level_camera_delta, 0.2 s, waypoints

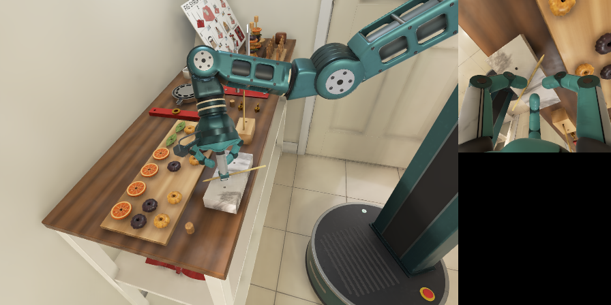R -51 454 427, 0 100 0, -21 0 98, 28, tips 0 -22 137, 20 11 136, -19 11 137. Base. Camera 1356, -5 69 73, 100 7 0

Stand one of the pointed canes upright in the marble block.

R502505500500498500501t500499500i500500500m499500500 B500500500
